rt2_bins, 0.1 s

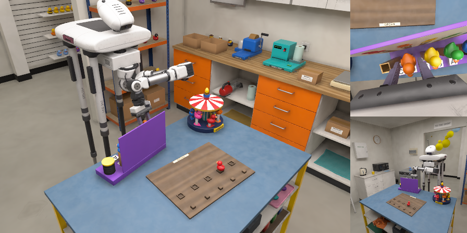R 561 -137 1040, 29 3 -96, 12 -99 0, 46. Base. Camera 1568 -889 1846, -62 60 -52, 70 72 0

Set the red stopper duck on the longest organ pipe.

0 128 128 139 128 128 128 148 128 128 128
